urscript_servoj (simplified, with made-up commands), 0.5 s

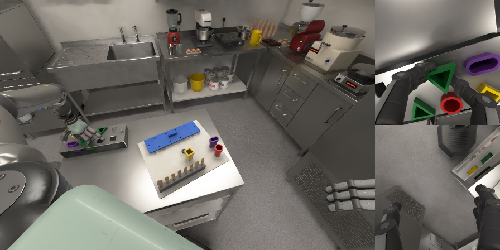R joints -17 129 29 135 -66 30 68, 378 -303 367, 0 0 -100, 0 100 0, 126, tips 0 -75 145, 23 74 147, 0 74 147, -23 74 147. L joints 82 80 -117 52 -62 22 -8, 337 754 87, -1 -4 -100, -26 96 -4, 36, tips 0 29 145, 23 -13 148, 0 -25 146, -23 -82 144. Torso joints 925. Base. Head 25 47. Camera 125 36 751, 61 29 -74, 43 -90 0
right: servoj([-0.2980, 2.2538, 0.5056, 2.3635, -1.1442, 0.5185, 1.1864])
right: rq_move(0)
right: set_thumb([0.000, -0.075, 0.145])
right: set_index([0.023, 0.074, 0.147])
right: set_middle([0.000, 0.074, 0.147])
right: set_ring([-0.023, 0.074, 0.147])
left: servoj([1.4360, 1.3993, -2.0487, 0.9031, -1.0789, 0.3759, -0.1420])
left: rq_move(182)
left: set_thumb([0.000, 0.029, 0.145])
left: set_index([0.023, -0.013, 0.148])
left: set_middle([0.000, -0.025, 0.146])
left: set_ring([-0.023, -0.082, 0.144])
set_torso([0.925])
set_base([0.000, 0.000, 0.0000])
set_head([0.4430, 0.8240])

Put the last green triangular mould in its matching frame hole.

left: servoj([1.4369, 1.4001, -2.0485, 0.9039, -1.0799, 0.3749, -0.1423])
left: rq_move(177)
left: set_thumb([0.000, 0.030, 0.145])
left: set_index([0.023, -0.014, 0.148])
left: set_middle([0.000, -0.026, 0.146])
left: set_ring([-0.023, -0.082, 0.143])
set_base([0.000, 0.000, -0.0002])
set_head([0.4411, 0.8240])
